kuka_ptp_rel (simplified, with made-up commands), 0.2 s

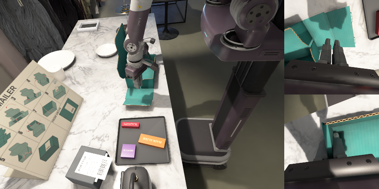R joints -9 69 22 64 4 49 7, 414 -121 29, -42 -2 -91, 2 100 -3, 14. L joints -1 43 27 93 0 17 -29, 448 184 113, 1 0 -100, 50 87 1, 10. Torso joints 944. Base. Camera 326 761 663, 13 -68 -73, -99 -10 -8

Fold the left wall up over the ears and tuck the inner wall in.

R: PTP_REL {A1 0.87, A2 -0.36, A3 0.31, A4 0.47, A5 -0.47, A6 -0.41, A7 -0.49}
R: GRIP(0.0)
L: PTP_REL {A1 1.39, A2 -0.40, A3 0.12, A4 0.07, A5 -0.81, A6 0.36, A7 13.87}
L: GRIP(6.8)
